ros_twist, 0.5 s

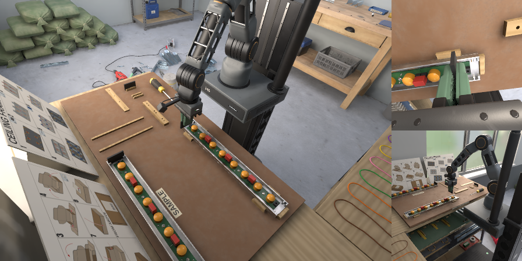R 434 107 98, 0 -1 -100, 0 -100 1, 4. Base. Camera 850 581 680, -50 -50 -71, -77 64 9

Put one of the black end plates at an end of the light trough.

twist: {linear: {x: -0.024, y: 0.267, z: 0.006}, angular: {x: 0.00, y: 0.00, z: 0.00}}
gripper: {position: 0.000}
cmd_vel: {linear: {x: 0.000, y: 0.000}, angular: {z: 0.000}}
